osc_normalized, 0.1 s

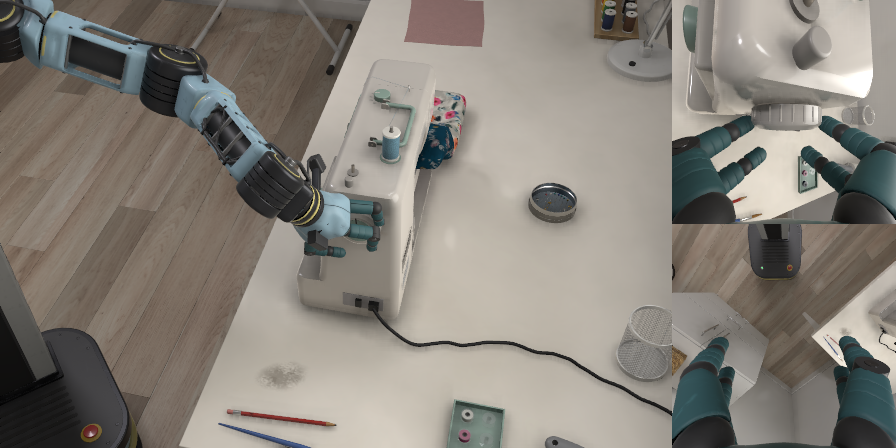R 407 71 525, 0 0 -100, 0 100 0, 112, tips 19 -66 131, 19 66 131, -19 66 131, -19 -66 131. L 547 583 229, -1 61 -79, 62 62 47, 60, tips 19 40 123, 19 -36 122, -19 -26 121, -19 26 124. Camera 1254 137 1073, -62 36 -70, 52 86 -2

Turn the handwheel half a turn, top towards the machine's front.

[0.000, 0.000, 0.000, 0.000, 0.000, 0.000, -1.00, 0.000, 0.000, 0.000, 0.000, 0.000, 0.000, 0.000, 0.000, 0.000, 0.000, 0.000, 0.000, 0.002, 0.003, 0.002, 0.075, -0.074, 0.001, 0.20, 0.000, 0.000, 0.000, 0.000, 0.000, 0.000, 0.000, 0.000, 0.000, 0.000, 0.000, 0.000]
